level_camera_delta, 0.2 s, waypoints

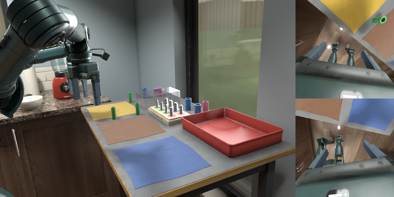R -216 198 753, 0 100 0, 74 0 -67, 110. L -354 259 1105, 0 100 0, 74 0 -67, 110. Base. Camera 406, -2 27 96, 100 6 0

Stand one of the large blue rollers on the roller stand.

hold
